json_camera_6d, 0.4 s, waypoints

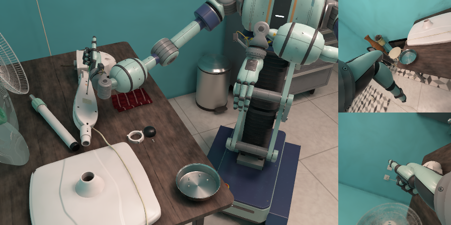R -363 -250 1407, -87 -49 10, 38 -53 76, 0, tips 68 94 80, 22 39 60, 5 37 58, -12 34 51. L 244 -54 1203, 0 77 64, 37 -59 71, 96, tips 15 12 123, 21 -106 124, 4 -106 125, -13 -107 122. Camera 982, 0 -77 -64
{"right": {"position": [-0.363, -0.250, 1.407], "rotation": [0.320, -0.692, -0.647, 0.383, -0.530, 0.757], "gripper": 0.000, "thumb": [0.068, 0.094, 0.080], "index": [0.022, 0.039, 0.060], "middle": [0.005, 0.037, 0.058], "ring": [-0.012, 0.034, 0.051]}, "left": {"position": [0.244, -0.054, 1.203], "rotation": [-0.927, -0.237, 0.290, 0.374, -0.592, 0.714], "gripper": 0.096, "thumb": [0.015, 0.012, 0.123], "index": [0.021, -0.106, 0.124], "middle": [0.004, -0.106, 0.125], "ring": [-0.013, -0.107, 0.122]}}

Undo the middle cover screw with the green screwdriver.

{"right": {"position": [-0.363, -0.230, 1.391], "rotation": [0.366, -0.693, -0.621, 0.069, -0.645, 0.761], "gripper": 0.000, "thumb": [0.063, 0.097, 0.080], "index": [0.022, 0.044, 0.057], "middle": [0.005, 0.043, 0.053], "ring": [-0.013, 0.039, 0.047]}, "left": {"position": [0.243, -0.053, 1.204], "rotation": [-0.927, -0.236, 0.291, 0.374, -0.592, 0.714], "gripper": 0.096, "thumb": [0.015, 0.012, 0.123], "index": [0.021, -0.106, 0.124], "middle": [0.004, -0.106, 0.125], "ring": [-0.013, -0.107, 0.122]}}
